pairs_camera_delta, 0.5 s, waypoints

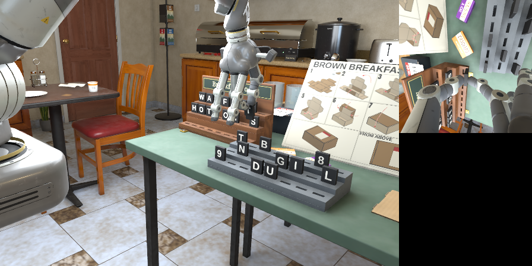R 138 -91 911, 21 84 49, -67 49 -55, 6, tips 0 -15 176, 30 117 164, 0 14 178, -30 110 168. Base. Camera 340, 1 -96 -29

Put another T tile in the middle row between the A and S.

position x=-7 y=-5 z=+104 rotation rx=+0.3 ry=+0.5 rz=-0.2 grip=-6 thumb thumb_x=+0 thumb_y=+4 thumb_z=-2 index index_x=+0 index_y=+0 index_z=+0 middle middle_x=+0 middle_y=-5 middle_z=-2 ring ring_x=+0 ring_y=+0 ring_z=+0 | base forward=+0 left=+0 turn_left=+0.0
